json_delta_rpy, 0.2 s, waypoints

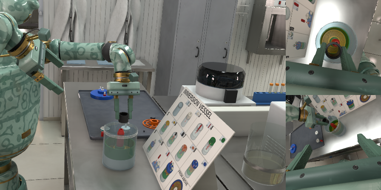R 419 -227 1241, 48 58 -66, 44 -81 -40, 110. L 551 1 1060, 19 -30 -94, -86 -52 -1, 34. Base. Camera 900 -1082 1522, -24 92 -31, 96 28 9

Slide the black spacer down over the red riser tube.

{"right": {"position": {"x": -0.1, "y": 0.3, "z": 0.2}}, "left": {"position": {"x": 0.4, "y": -17.2, "z": -8.8}, "rotation": {"roll": -0.2, "pitch": -0.2, "yaw": 0.0}, "grip": 0.22}, "base": {"forward": -0.1, "left": 0.0, "turn_left": 0.0}}
